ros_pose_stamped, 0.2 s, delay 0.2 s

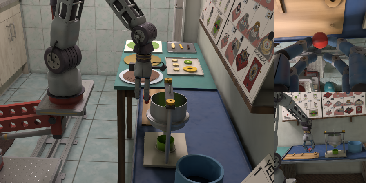R 675 -197 104, -1 0 -100, -4 -100 0, 26, tips 19 -21 147, 18 21 147, -18 13 145, -18 -14 144. Camera 694 -1388 675, -3 91 -42, 100 4 2
pose: {position: {x: 0.6747, y: -0.1971, z: 0.1043}, orientation: {x: -1.000, y: 0.018, z: 0.004, w: 0.001}}
gripper: {position: 0.0255}
thumb: {thumb_x: 0.0185, thumb_y: -0.0206, thumb_z: 0.1467}
index: {index_x: 0.0184, index_y: 0.0210, index_z: 0.1467}
middle: {middle_x: -0.0184, middle_y: 0.0130, middle_z: 0.1446}
ring: {ring_x: -0.0184, ring_y: -0.0141, ring_z: 0.1443}

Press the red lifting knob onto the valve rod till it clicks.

pose: {position: {x: 0.6759, y: -0.2049, z: 0.1133}, orientation: {x: -1.000, y: 0.027, z: 0.007, w: 0.000}}
gripper: {position: 0.0111}
thumb: {thumb_x: 0.0185, thumb_y: -0.0158, thumb_z: 0.1451}
index: {index_x: 0.0194, index_y: 0.0149, index_z: 0.1450}
middle: {middle_x: -0.0184, middle_y: 0.0159, middle_z: 0.1452}
ring: {ring_x: -0.0184, ring_y: -0.0176, ring_z: 0.1452}
